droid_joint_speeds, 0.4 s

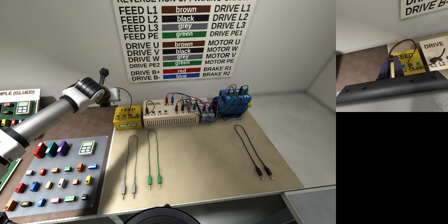R joints -82 99 88 113 111 50 136, 810 194 185, 72 1 -69, 2 -100 1, 11. Torso joints 664. Base. Head -6 43. Camera 252 -8 608, 72 -7 -69, -10 -100 0

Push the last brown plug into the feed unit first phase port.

[-0.04, -0.15, 0.19, 0.08, 0.28, -0.10, -0.09, 1.00, 0.000, 0.000, 0.000, 0.000, 0.00, 0.00]
